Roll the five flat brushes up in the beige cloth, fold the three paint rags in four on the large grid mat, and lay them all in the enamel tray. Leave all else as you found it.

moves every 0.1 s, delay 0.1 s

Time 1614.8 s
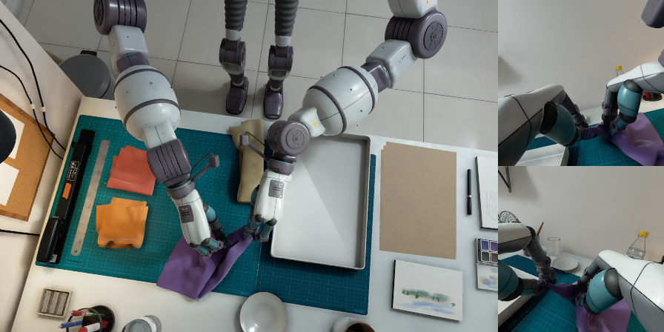C573 R481743275543588479495479402000t521550652i530569654m505568654e413707418 L499735279466580451494550586000t520451654i530437655m506437655e607705401

R500500500499500500500t500495501i500503501m500502501
Rt500494500i500504500m500504500
R499500501499500500500t500499500i501500500m501500500
R498497503495502501500t500497500i500503500m500504500
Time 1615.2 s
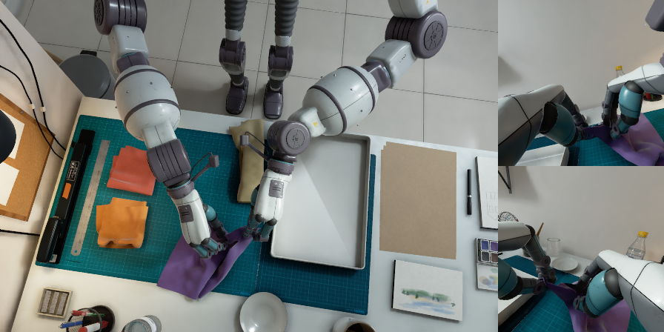C573 R480744275543588478495478403011t521542653i529574655m505574655e413707418 L499735279466580451495550586000t520451654i530437655m506437655e607704401

R497495505492504501500t500499500i500501500m500501500
R498495508490505501500t500496500i500505500m500504500
R498494507489505501500t500499500i500501500m500501500
R499496507489505501500t500496500i500504500m500504500
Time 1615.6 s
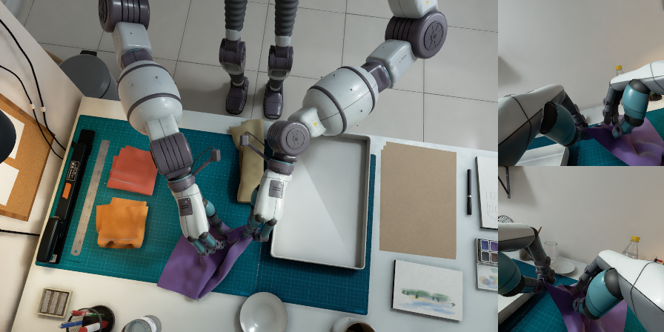C573 R479741276541585468491469405017t521539653i530576655m506577655e415712424 L499735279466580451495550586000t520451654i530437655m506437655e607704401

R499496506489505501500t500495500i500505500m500506500
R501498508491505501500t500495500m500505500
R502501511492505502500e521517524
R504502512493505502500
